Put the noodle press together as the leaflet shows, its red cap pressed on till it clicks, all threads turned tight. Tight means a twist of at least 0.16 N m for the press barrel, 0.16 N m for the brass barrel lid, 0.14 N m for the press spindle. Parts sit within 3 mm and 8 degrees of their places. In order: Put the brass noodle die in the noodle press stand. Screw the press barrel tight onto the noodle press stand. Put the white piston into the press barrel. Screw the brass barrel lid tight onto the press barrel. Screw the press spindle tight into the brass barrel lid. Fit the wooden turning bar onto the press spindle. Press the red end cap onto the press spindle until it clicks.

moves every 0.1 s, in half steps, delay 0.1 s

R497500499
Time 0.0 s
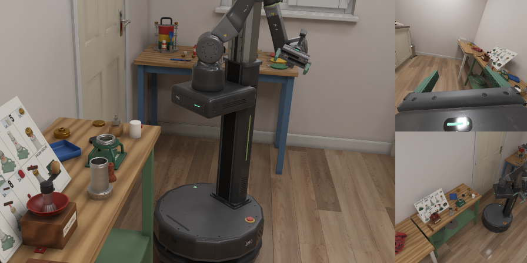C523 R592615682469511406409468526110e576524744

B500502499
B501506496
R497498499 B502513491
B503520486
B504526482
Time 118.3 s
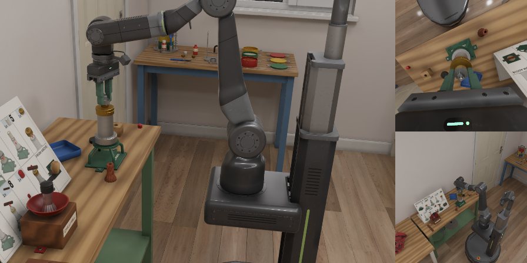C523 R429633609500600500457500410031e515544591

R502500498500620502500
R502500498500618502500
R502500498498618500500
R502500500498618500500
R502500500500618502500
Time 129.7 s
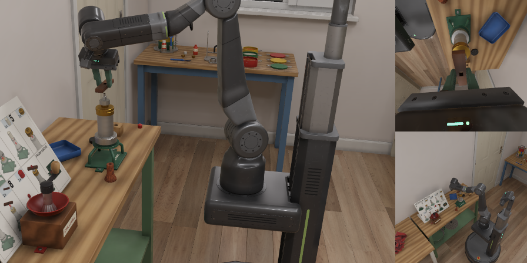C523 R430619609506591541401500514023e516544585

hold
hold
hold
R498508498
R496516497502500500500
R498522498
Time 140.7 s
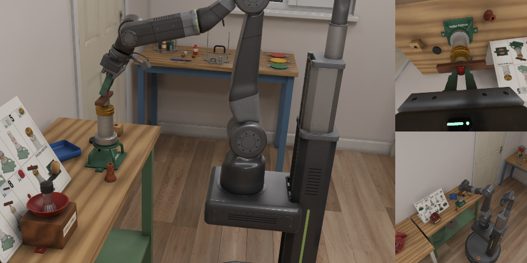C523 R429625609459591506484500401017e538540590

R498522500
hold
hold
R500510500
R500504500
R502500500
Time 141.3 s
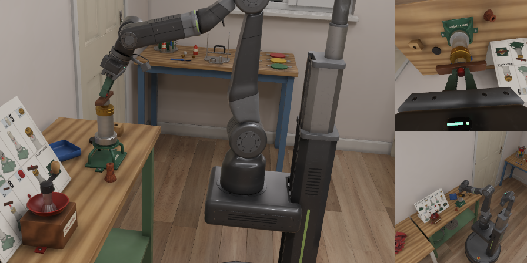C523 R429626609459591506484500401017e537540590

R502496500
R502494500
hold
hold
hold
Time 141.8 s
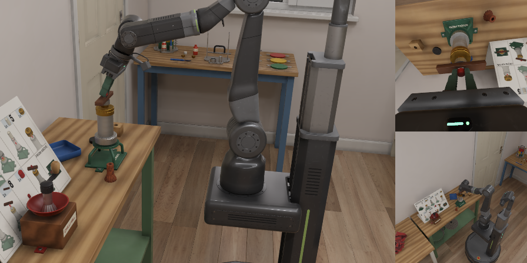C523 R429625609460591506484500401017e538540590

hold
hold
hold
R502498500
hold
hold
R502502500
R502504500
R502504500
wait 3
R502500500500500500517
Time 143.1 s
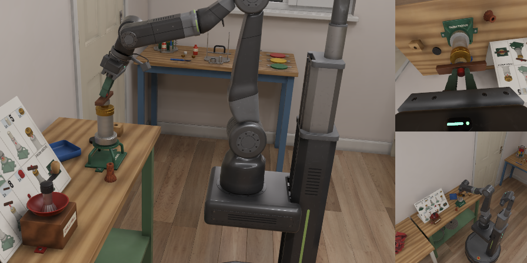C523 R429626609460591506484500401017e537540590

hold
hold
hold
hold
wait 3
R502482498
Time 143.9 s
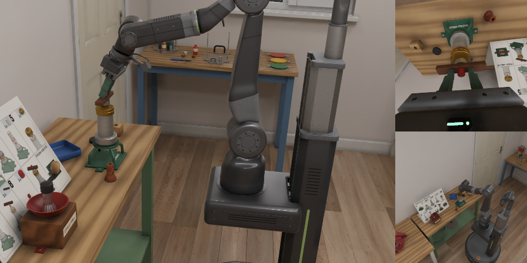C523 R429626609460591506484500401033e538540590

R502468498500500498489
R502470500498500486500
R500480500496500471476
R500490500494500461500
R502496498492500456485
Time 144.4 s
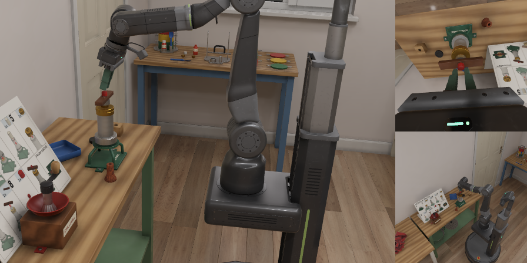C523 R429620609474596504484500401009e534540590

R502498498493500463500
R502498498496500471500
R502498500498500484500
R502498500499500494500
hold
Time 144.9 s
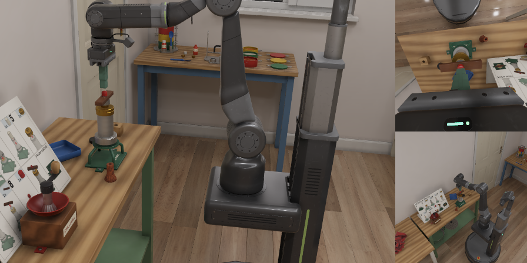C523 R429620609500600500484500401000e519543591

hold
R502508500
R502518500
R502520500
R502518500
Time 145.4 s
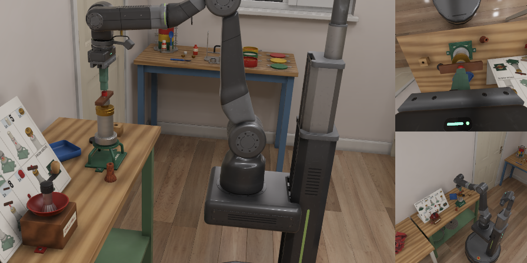C523 R429622609500600500484500401000e518543591

R502516500
R500522500
R500528500
R500532500
hold
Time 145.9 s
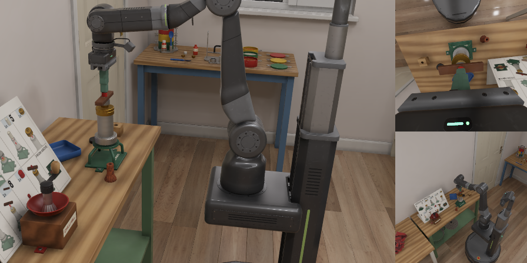C523 R430623609499600500484500401000e518543591

hold
R500520500
R500508500498500498538
R500496500
R502488500
R502488500
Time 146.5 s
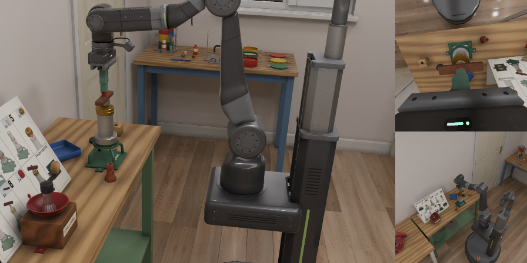C523 R429623609500600500484500401000e518543591

R502492500
hold
hold
hold
hold
R502510500
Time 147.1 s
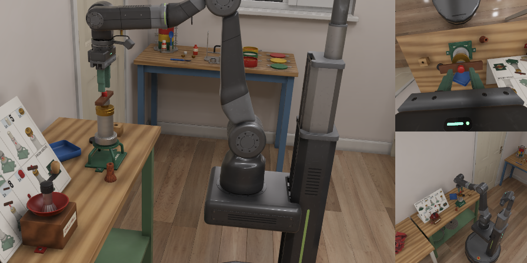C523 R429621609500600500484500401038e518543591

R502518500502500500500
R500520500
R500516498
R502510500
hold
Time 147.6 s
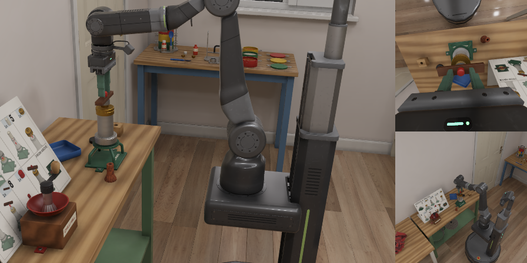C523 R429626609500600500484500401038e517543591

hold
R502500500500500500462
hold
hold
hold
hold
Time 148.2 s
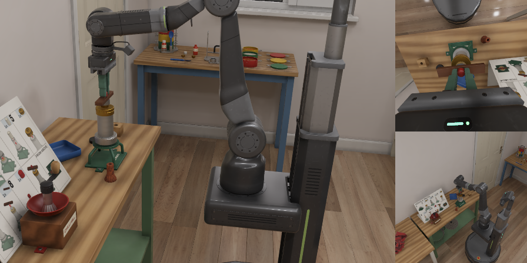C523 R429626609500600500484500401017e517543591

hold
hold
hold
R502496500
R502492500
hold
hold
R502492500500500500519
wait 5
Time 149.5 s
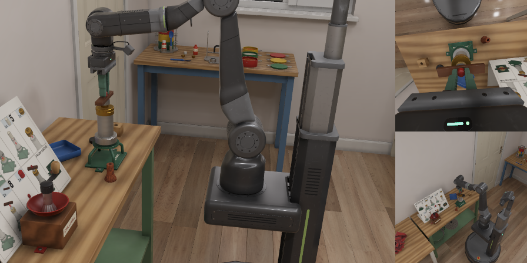C523 R429626609500600500484500401018e517543591

hold
hold
hold
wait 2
R502484498
R502466498499500504509
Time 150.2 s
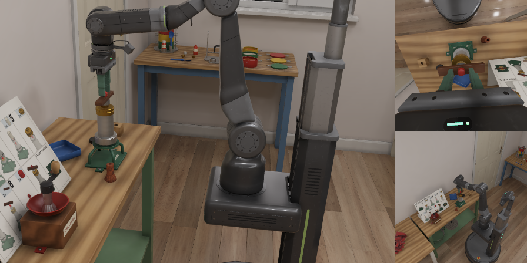C523 R429625609500600500484500401035e517543591

R510450498502500514500
R521442497504502527520
R527438496507502537500
R529442496506500539519
R523454495505500533500
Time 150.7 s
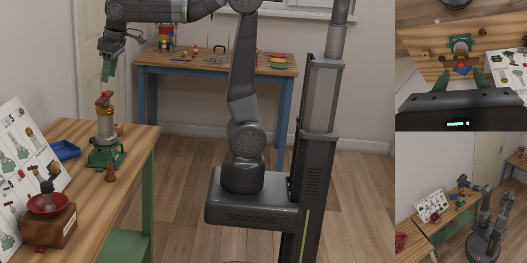C523 R433611608478598504483500401060e533540590

R515468496503500523500
R506484499500500512500
hold
hold
hold
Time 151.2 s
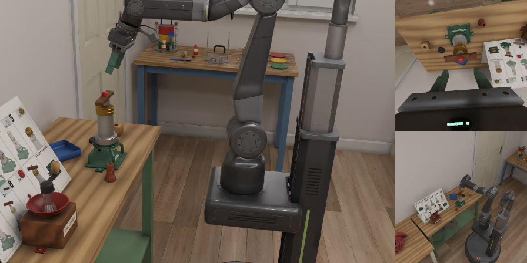C523 R436605608464593505483499401060e548540590

hold
hold
hold
hold
hold
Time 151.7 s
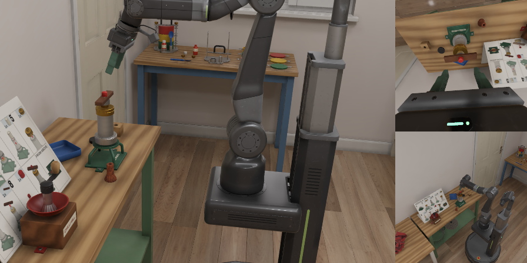C523 R436605608464593505483499401060e548540590

hold
hold
hold
hold
hold
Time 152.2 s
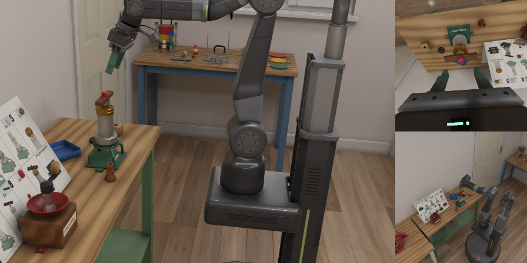C523 R436605608464593505483499401060e548540590

done
